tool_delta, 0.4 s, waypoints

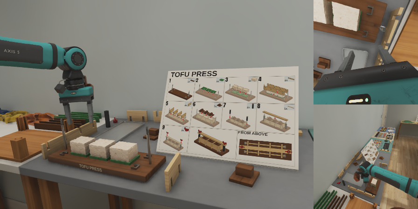R -301 223 829, 0 100 -1, -100 1 2, 70. Base. Camera 1185, -2 22 98, 100 7 0

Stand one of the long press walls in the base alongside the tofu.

R444562518499500542500 B500500500
